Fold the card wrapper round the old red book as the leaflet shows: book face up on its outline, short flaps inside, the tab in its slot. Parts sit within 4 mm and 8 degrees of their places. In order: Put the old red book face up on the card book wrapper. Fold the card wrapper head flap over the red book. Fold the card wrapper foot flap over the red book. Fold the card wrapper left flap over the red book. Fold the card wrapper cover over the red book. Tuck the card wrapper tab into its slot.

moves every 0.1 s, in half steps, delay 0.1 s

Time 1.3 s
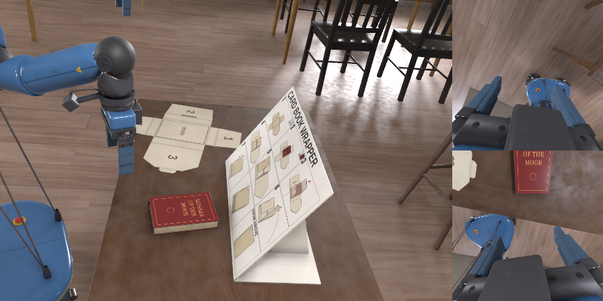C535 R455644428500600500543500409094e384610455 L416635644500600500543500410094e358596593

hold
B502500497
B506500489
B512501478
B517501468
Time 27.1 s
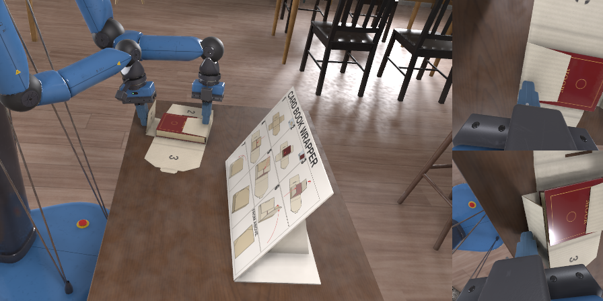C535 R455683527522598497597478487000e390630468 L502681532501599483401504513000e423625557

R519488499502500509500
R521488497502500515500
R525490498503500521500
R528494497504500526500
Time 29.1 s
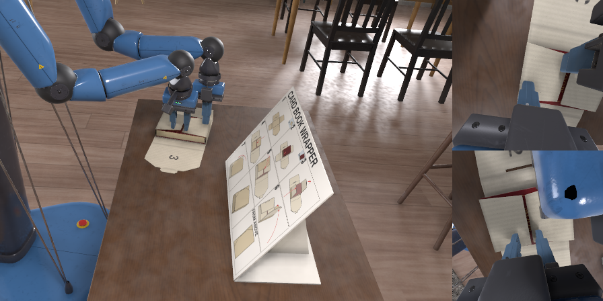C535 R483680520502598520599500487030e411625472 L502681532501599483401503513000e423625557

R502514501
R502512501
R502510501
hold
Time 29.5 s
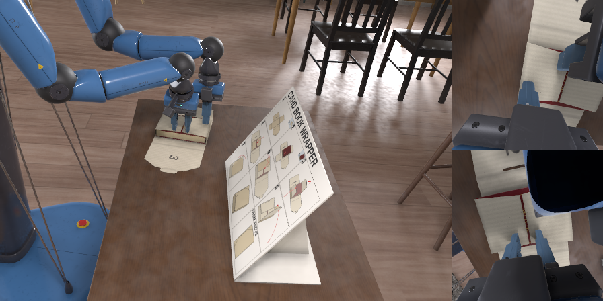C535 R483681520503598521599500487030e411625472 L502681532502599483401504513000e423625557

hold
L503496503499494502500
L506482510501486502500
L505474530501476502500
L499480553501464502500
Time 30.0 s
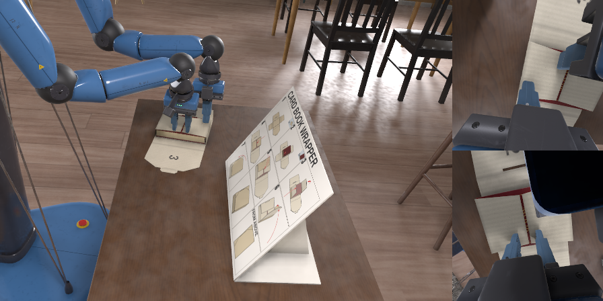C535 R483681520503598521599500487030e411625472 L502678534502599484400503506000e422626558

L493492568503454503500
L486500571505450503500
L476506570507448504500
L468508566507446506500
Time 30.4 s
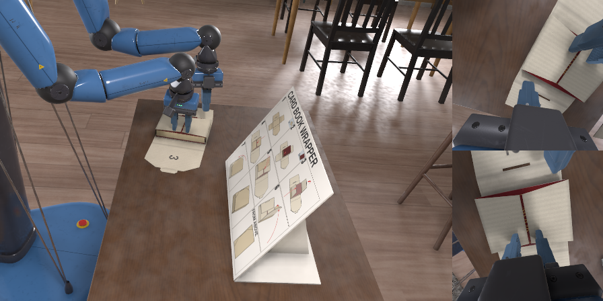C535 R483681520503598520599500487030e411625472 L499676549505599488404501471000e416628562

L461508562505446503500
L454510556505448503500
L449512553507448504500
L448512550507448504500
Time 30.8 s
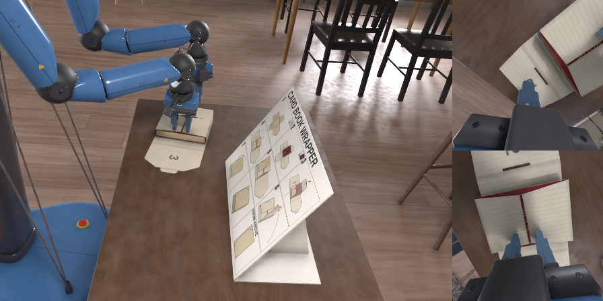C535 R483681520503598520599500487030e411625472 L489678562506600494424501435000e406630564

L446512550505448503500
L445516546505448503500
L448524540505448505500
L456530534505448505500
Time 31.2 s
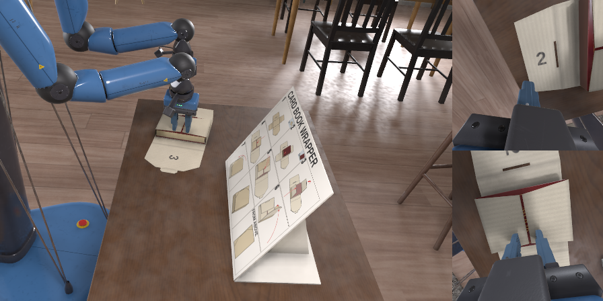C535 R483681520503598520599500487030e411625472 L477681573504600501457502410000e395632564

L472530520505456503500
L488526507505466503500
L498518499504480501500
L502514499
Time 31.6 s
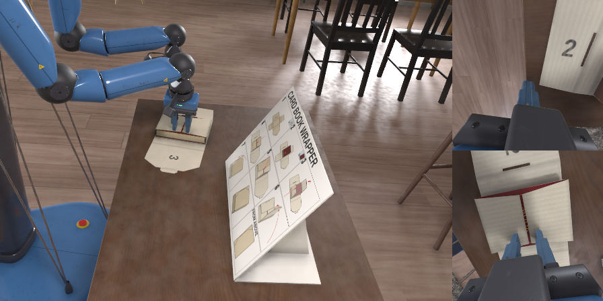C535 R483681520503598520599500487030e411625472 L471687576501600505486505401000e392632564

L502510501
L502508501
hold
hold
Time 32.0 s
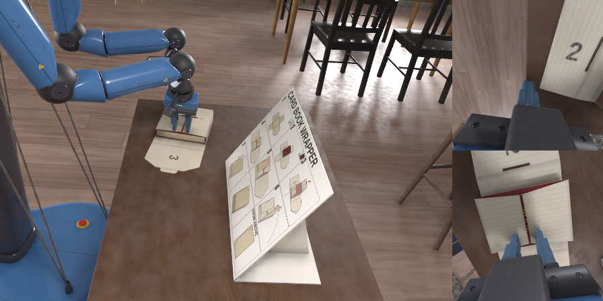C535 R483681520503598520599500487030e411625472 L471688576501600505487505401000e392632564

L502504492
L502502486499502502500
L501502482
L502502484
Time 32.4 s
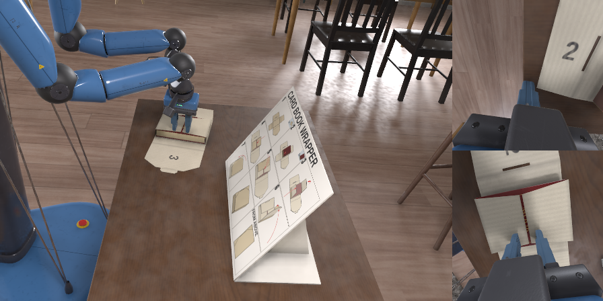C535 R483681520503598520599500487030e411625472 L471688574500600505486505401000e392632564

hold
L501500496
L501498498
L501494498
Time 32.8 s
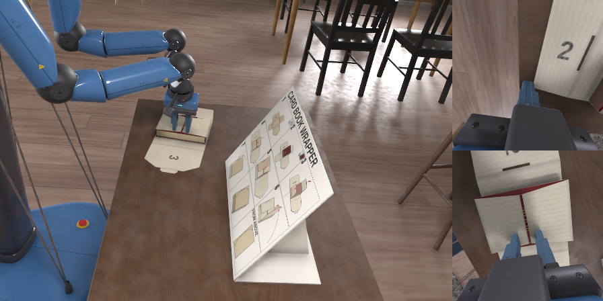C535 R483681520503598520599500487030e411625472 L471688573500600505486505401000e392632564

L501490498
L501488496
L501484496
L502482494
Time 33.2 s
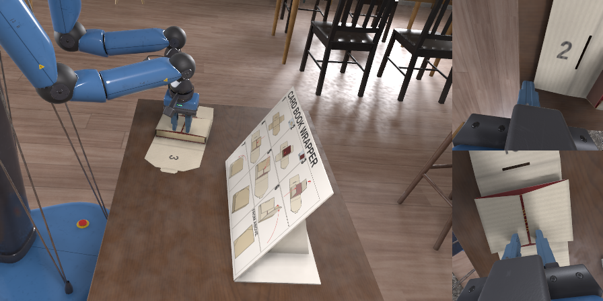C535 R483681520503598520599500487030e411625472 L471685573501600506486506401000e392632564

L500480492
L501478490
L500476485
L499474481
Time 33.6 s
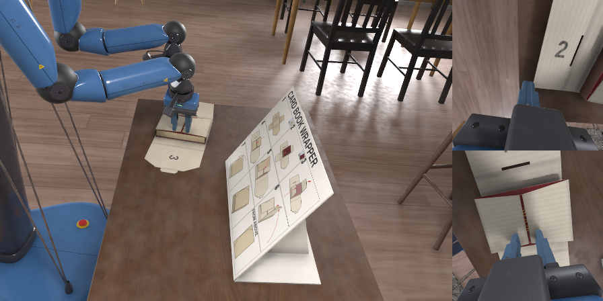C535 R483681520503598520599500487030e411625472 L471680571501600506487506401000e392632563

L498476477496500501500
L497480472492500500500
L498486468485502502500
L496492466481502503500
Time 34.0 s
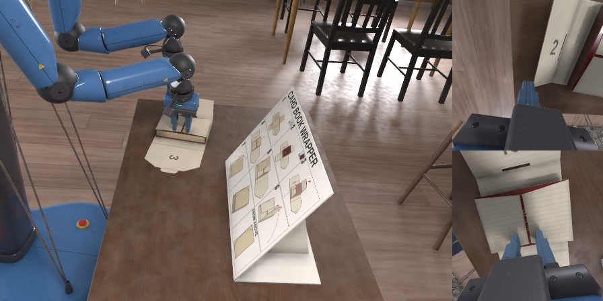C535 R483681520503598520599500487030e411625472 L470675566500600500487500401000e392632563

L495500464478500505500
L496502462478500505500
L497506462479502503500
L498514467479500503500
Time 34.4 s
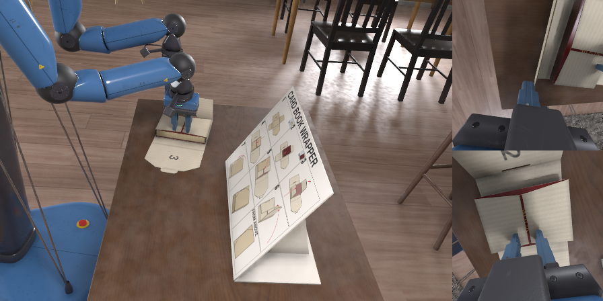C535 R483681520503598520599500487030e411625472 L469675558498599484486484402000e392632563

L496530483
L494540498496500501500
L495542505
L495534505
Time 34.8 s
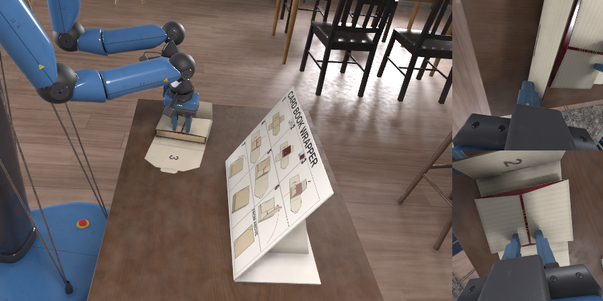C535 R483681520503598520599500487030e411625472 L468682556497598478487478403000e391632563

L498516499
L499500496
L500492492
L501490490502500501500
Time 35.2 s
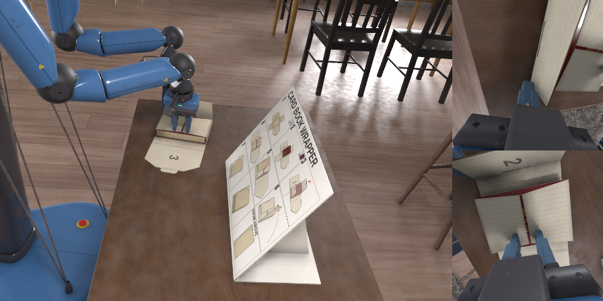C535 R483681520503598520599500487030e411625472 L467684555497598478487478403000e390632563

L499488487509500498500
L500488485515500498500
L499490481519500497500
L499492479523500498500
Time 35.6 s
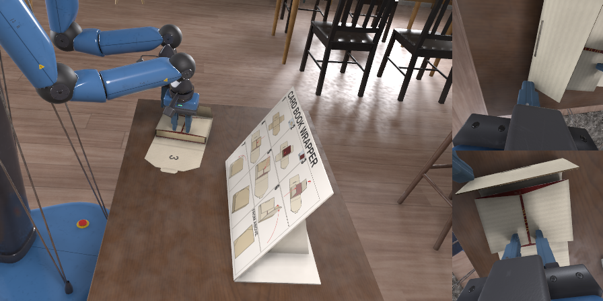C535 R483681520503598520599500487030e411625472 L467681552499599489487489401000e388632563

L499494479523502498500
L499498481519502499500
L498502483511500499500
L500504485
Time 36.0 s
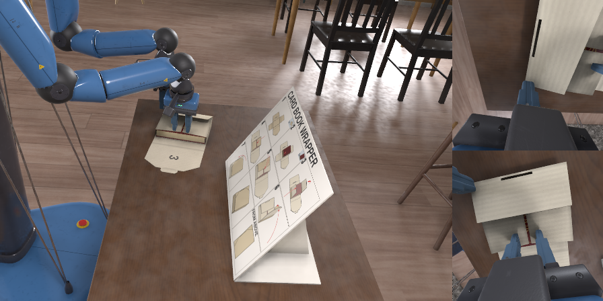C535 R483681520503598520599500487030e411625472 L466680548501600504486504401000e389632564

L499504489
L500504492
L501508496
L501512498
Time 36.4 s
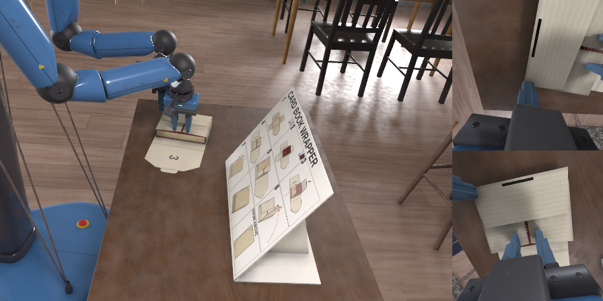C535 R483681520503598520599500487030e411625472 L466681546501600503486504401000e389632564

hold
R499510502
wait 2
R501496498499506502470
R502482492499514502500
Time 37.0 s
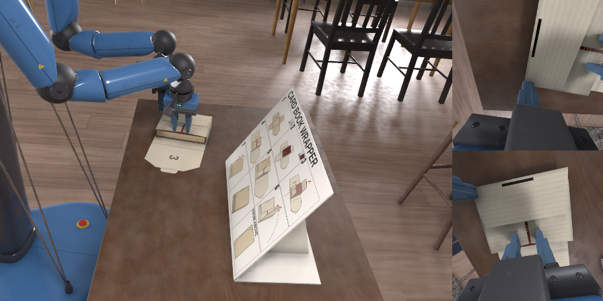C535 R483680520503598520599500485030e411625472 L466681546501600503486504401000e389632564

R501474473498524501500
R496478451497536503500
R491490438495546505500
R491500432494550507500
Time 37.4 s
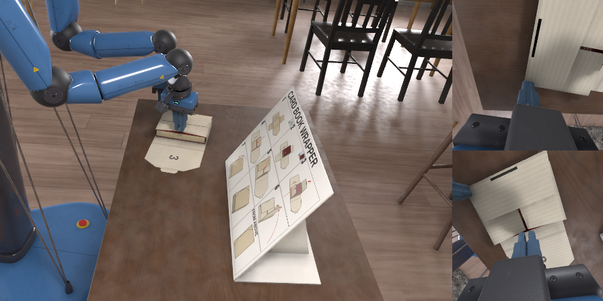C535 R482676510506598516591501460000e406627468 L466681546501600503486503401000e389632564

R491506432494552507500
R491506432492552506500
R491508432493552504500
R490510433493554504500
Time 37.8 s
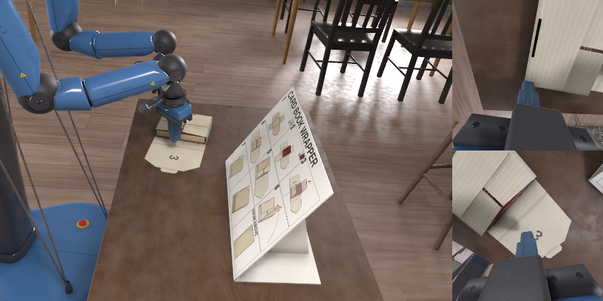C535 R480677495507599509568502427000e401629464 L466681546501600503486503401000e389632564

R489510433492554506500
R489510433494552507500
R489512433494552507500
R488514435493552504500
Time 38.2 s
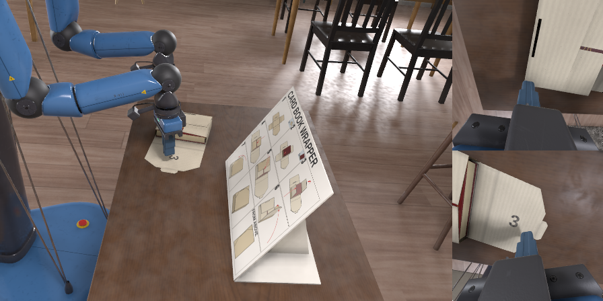C535 R476679480505600502533501405000e397630460 L466681546501600503486503401000e389632564

R490524442493552504500
R492534452494552507500
R497530472495544505500
R500524492495534503500
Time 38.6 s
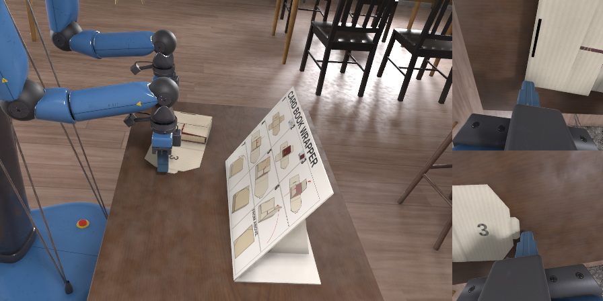C535 R474685470501600497498497400000e395630459 L466681546501600503486504401000e389632564

R502518501498520501500
R501514502
R502510501
R502508501
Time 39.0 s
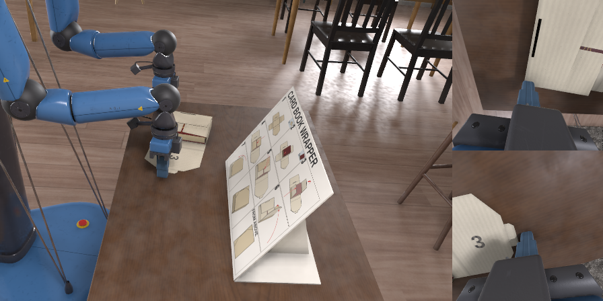C535 R474688470500600496486496401000e396630459 L466681546501600503486503401000e389632564

hold
hold
R507502506499498502500
R512500511
R509500513500498500500
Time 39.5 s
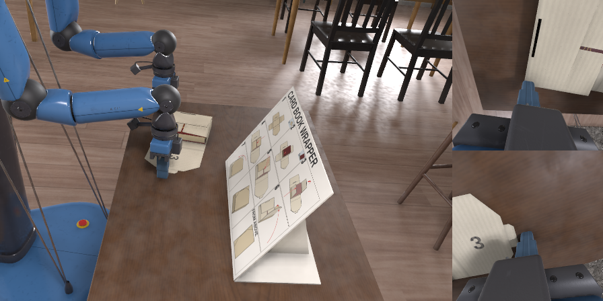C535 R475688471499600495487495401000e398630459 L466681546501600503486504401000e389632564

R505500512
hold
R503498503
R503496503
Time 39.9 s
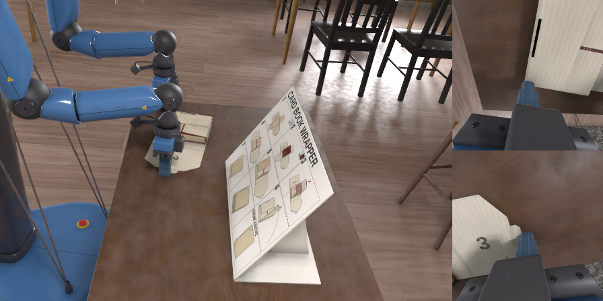C535 R476688472499600495487495401000e398630460 L466681546501600503486504401000e389632564

R503492503
R503490503
R501488502
R501484504
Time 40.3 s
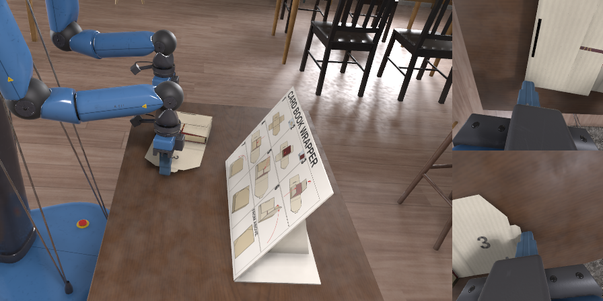C535 R476687472499600495487495401000e398630460 L466681546501600503487504401000e389632564

R501480504
R503478505
R502476507
R502476507
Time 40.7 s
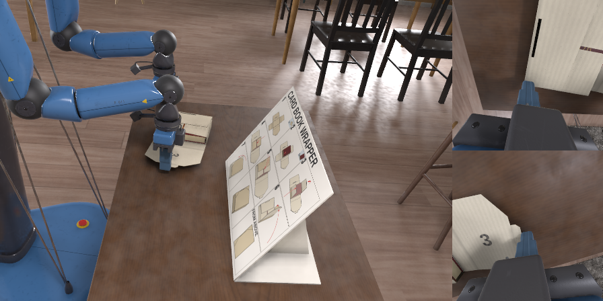C535 R476682473499600495487495401000e399630460 L466681546501600503487504401000e389632564

R502478509
R502482509
R503484511
R503488511
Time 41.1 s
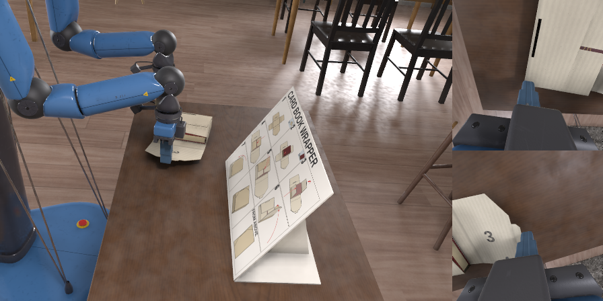C535 R476677474499600495487495401000e400629461 L466681546501600503487504401000e389632564

R503492511
R502498509
R501504504
R501518490
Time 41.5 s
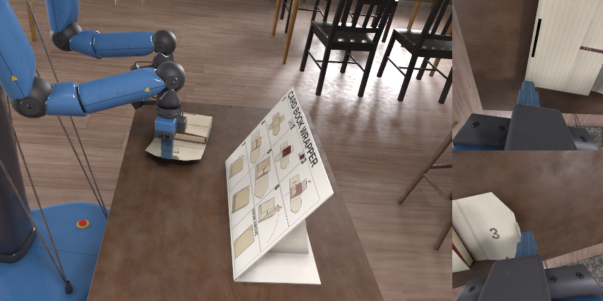C535 R476676476499600495488495401000e400629461 L466681546501600503487503401000e389632564

R498534475
R499542473
R499544481
R500534492
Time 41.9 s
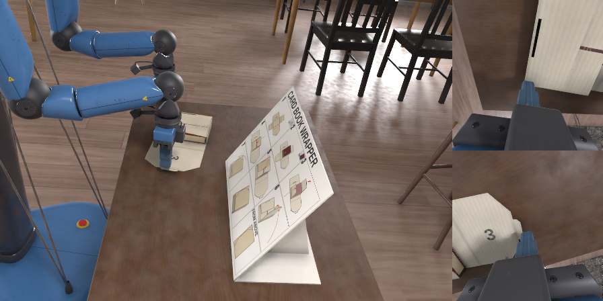C535 R476684472499600495488495401000e398630460 L466681546501600503486503401000e389632564

R501522502
R503510511
R504500516
R505494514
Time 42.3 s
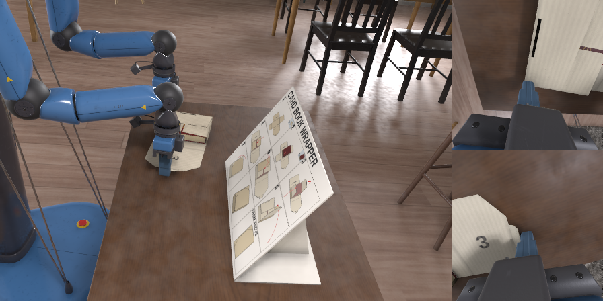C535 R476688473499600495488495401000e398630460 L466681546501600503486503401000e389632564

R502492515
R504494517
R503498519
R504500516
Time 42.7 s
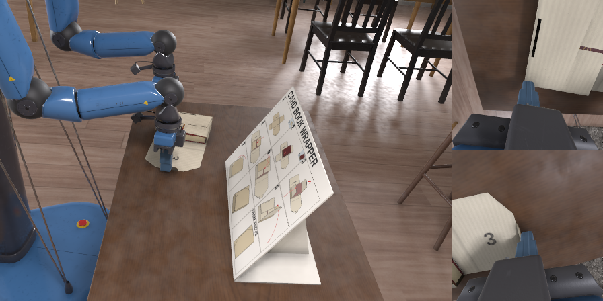C535 R476686476499600495488495401000e399629461 L466681546501600503486504401000e389632564

R504500509
R503500505
R501500498
R500500485
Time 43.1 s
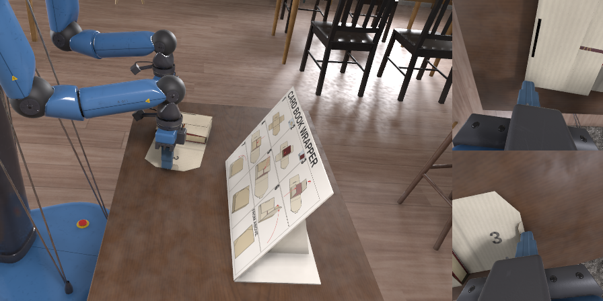C535 R477686478499600495488495401000e400629461 L466681546501600503486503401000e389632564

R496500476
R483502477
R470504482
R465506493
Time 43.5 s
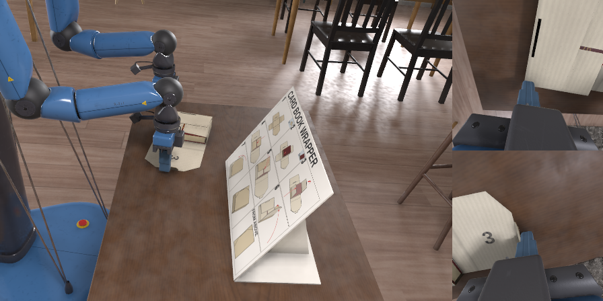C535 R474686473499600495488495401000e395630459 L466681546501600503486503401000e389632564

R467508502
R479510503
R494512500
R500510500
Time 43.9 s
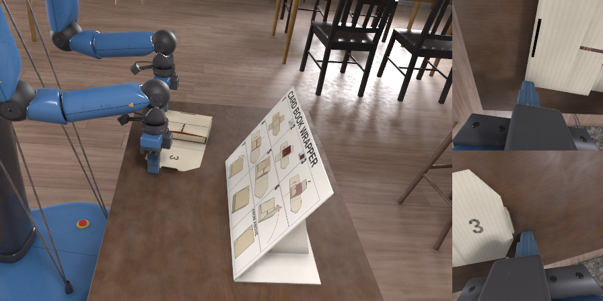C535 R467688473499600495488495401000e390631458 L466681546501600503486503401000e389632564

R502508501
hold
hold
R502502515
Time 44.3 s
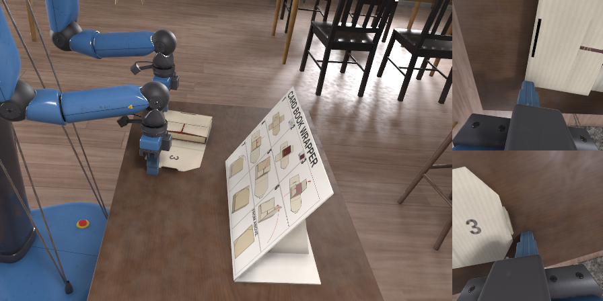C535 R467688473499600495488495401000e390631458 L466681546501600503486503401000e389632564

R505500528
R506500526500498500500
R504500516
R502500507
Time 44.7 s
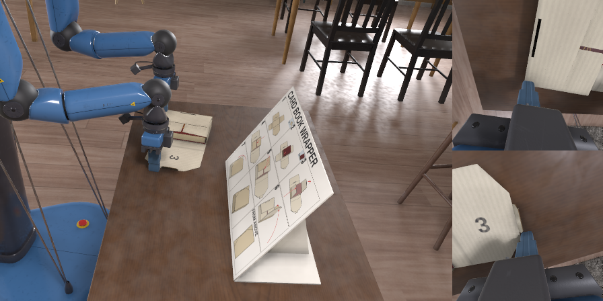C535 R468688477499600495488495401000e392631459 L466681546501600503486503401000e389632564

R503498505
R503494505
R503492505
R503488505
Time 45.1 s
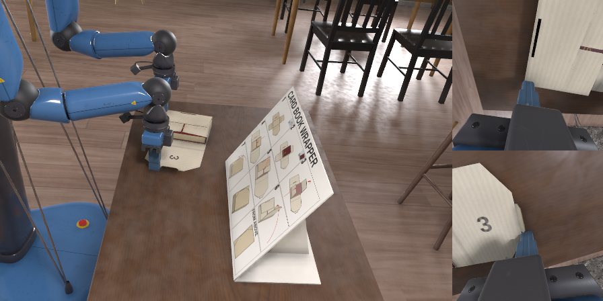C535 R468688477499600495488495401000e392631459 L466681546501600504486504401000e389632564

R503482505
R502476507
R504470509
R502462515
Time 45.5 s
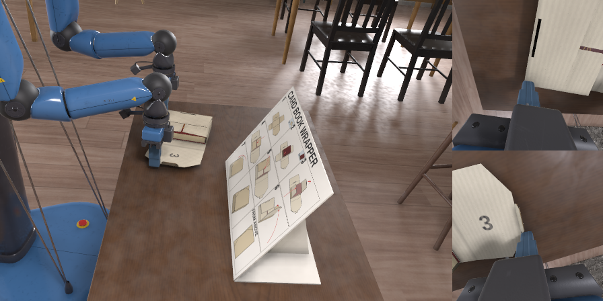C535 R468683478499600495488495401000e392631460 L466681546501600503486504401000e389632564

R503456519
R504456524
R505458530
R507460537506500500500
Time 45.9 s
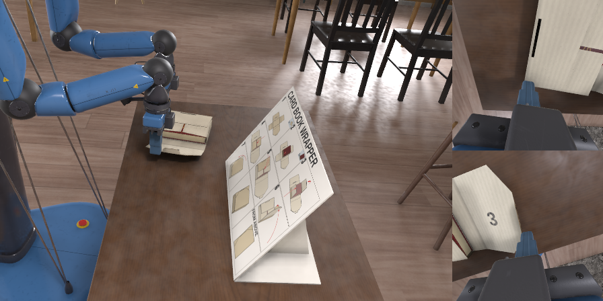C535 R468674482500600495488495401000e395630461 L466681546501600503487504401000e389632564

R508464541511500499500
R508472548519500499500
R507482553528498497500
R509488554532498496500
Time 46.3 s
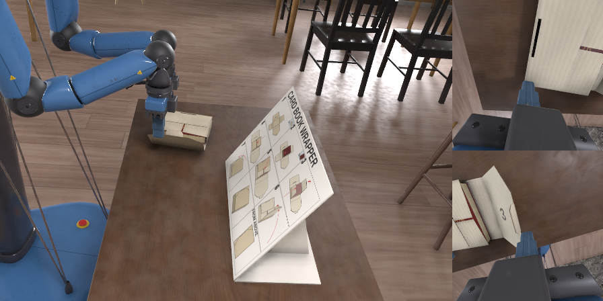C535 R470666491501600505488505401000e397630462 L466681546501600503487504401000e389632564

R509494552534500496500
R508502550534500496500
R506512547530500497500
R504532532517500498500
